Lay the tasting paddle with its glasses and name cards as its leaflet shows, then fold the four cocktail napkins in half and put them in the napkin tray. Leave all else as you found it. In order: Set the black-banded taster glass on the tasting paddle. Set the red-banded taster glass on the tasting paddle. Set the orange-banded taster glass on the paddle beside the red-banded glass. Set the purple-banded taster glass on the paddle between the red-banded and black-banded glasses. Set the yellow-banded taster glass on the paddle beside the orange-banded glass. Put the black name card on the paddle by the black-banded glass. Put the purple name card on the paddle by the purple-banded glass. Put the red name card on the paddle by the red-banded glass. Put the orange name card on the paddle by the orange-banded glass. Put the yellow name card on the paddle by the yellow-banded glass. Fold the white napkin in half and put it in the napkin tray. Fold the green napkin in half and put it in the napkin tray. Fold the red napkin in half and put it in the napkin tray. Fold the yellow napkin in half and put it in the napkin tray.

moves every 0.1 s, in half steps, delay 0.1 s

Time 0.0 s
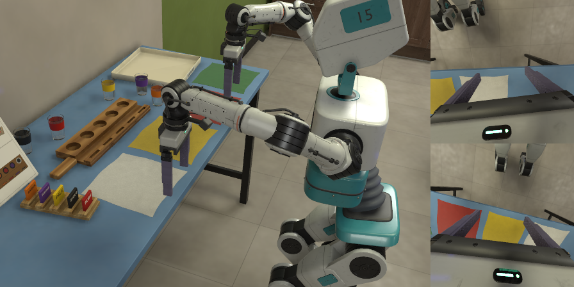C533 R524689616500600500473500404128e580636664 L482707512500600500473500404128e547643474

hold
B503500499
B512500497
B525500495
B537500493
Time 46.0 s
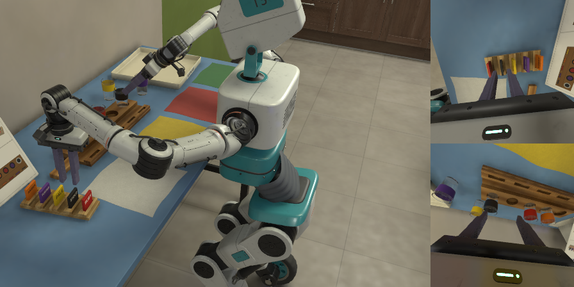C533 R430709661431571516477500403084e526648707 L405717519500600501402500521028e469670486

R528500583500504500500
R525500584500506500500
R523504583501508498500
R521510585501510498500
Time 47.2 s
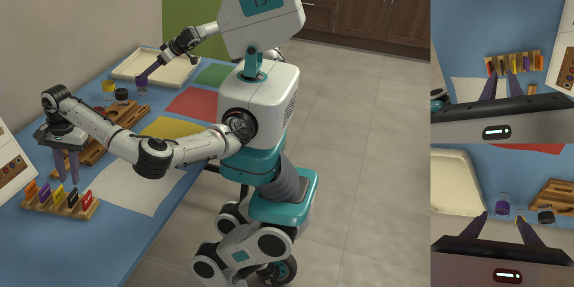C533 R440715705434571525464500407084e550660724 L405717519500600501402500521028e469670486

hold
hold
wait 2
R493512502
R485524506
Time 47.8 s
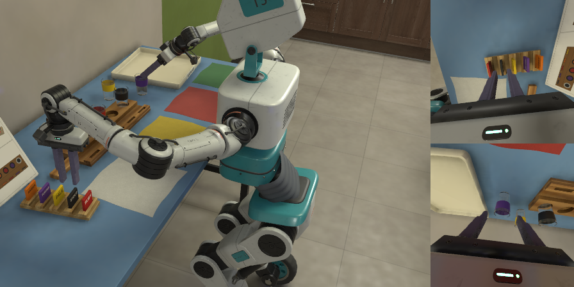C533 R440716705434570526464500407084e549660724 L405717519500600501402500521028e469670486

R478534510
R473540510
R471542512
R471542512
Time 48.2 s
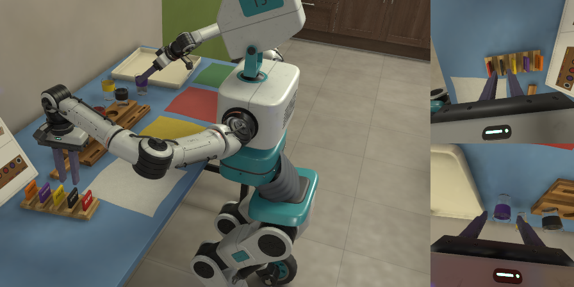C533 R435723706434571526464500407084e546662724 L405717519500600501402500521028e469670486

R471540512
R473534510500500500500
R479528508
R484518505
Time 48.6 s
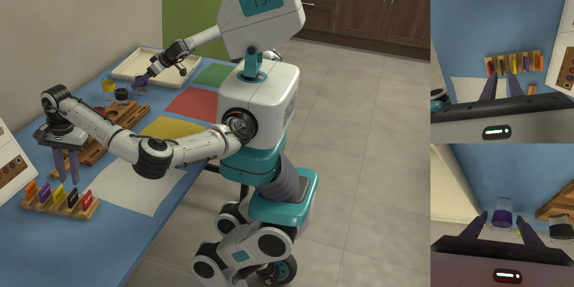C533 R428732709434571526464500407084e539666723 L405717519500600501402500521028e469670486

R492510504
hold
hold
hold
hold
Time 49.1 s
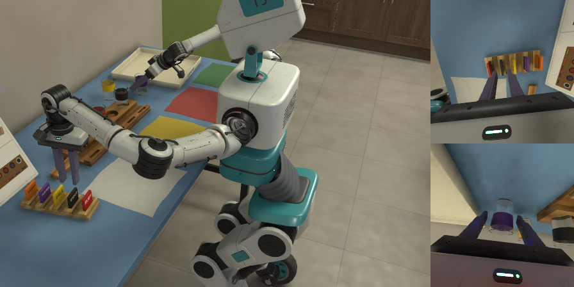C533 R427733709434571526464500407084e538666723 L405717519500600501402500521028e469670486

R500500500500500500460
R500500500500500500460
R500500500500500500460
R500500500500500500460
R500500500500500500460
R500500500500500500490
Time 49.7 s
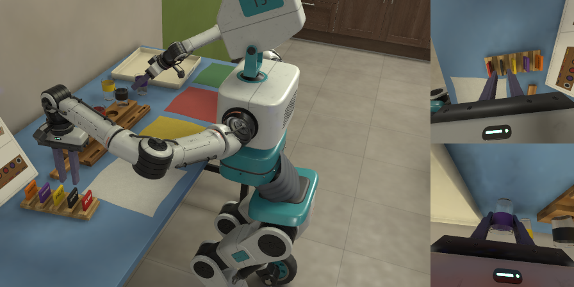C533 R427733709434571526464500407054e538666723 L405717519500600501402500521028e469670486

R500500500500500500490
R500500500500500500490
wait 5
R504480493
R511460485e511478497
R517450474e512472496
R519454466e510474495
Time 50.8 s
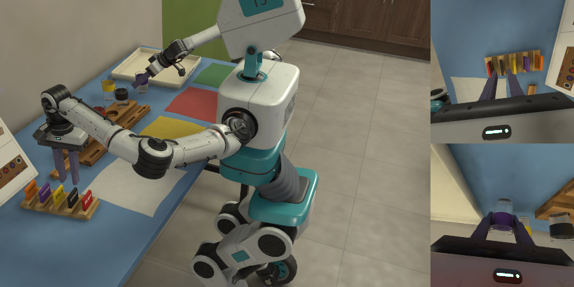C533 R429729708434571526464500407054e539664723 L405717520500600501402500521028e469670486

R521464456e504478493
R522474446498500499500e497480491
R521480435e489480488
R521484429e480480483
